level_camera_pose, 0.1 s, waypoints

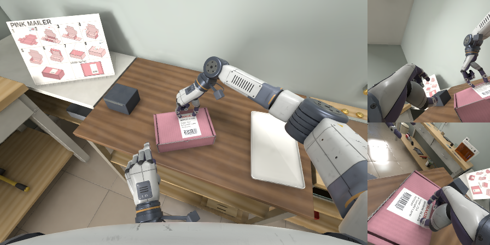R 14 566 444, 1 100 -7, -99 0 -17, 27, tips 15 18 125, 15 76 126, 6 43 75, -10 40 66, -22 39 59. L -99 476 223, -13 47 88, 18 88 -44, 30, tips 15 -15 125, 15 -78 126, 6 -43 74, -10 -40 66, -22 -39 60. Base. Head 0 55. Camera 656, 0 81 58, 100 0 0
R503642361501600493401500483027t500500500i500500500m500500500r500500500l500500500 L475619306487547588518588456030t500500500i500500500m500500500r500500500l500500500 B500500500 E500500

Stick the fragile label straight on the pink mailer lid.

R503640361501600493401500483027t500499500 Ll500499499 E498500
